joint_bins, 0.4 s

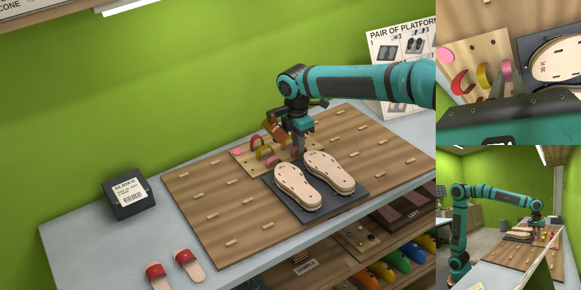R joints 4 8 99 0 73 -74, 727 -52 875, 0 0 -100, -94 35 0, 17. Camera 15 870 1746, 62 -53 -58, -71 -69 -13

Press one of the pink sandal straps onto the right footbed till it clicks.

126 113 128 128 142 130 0
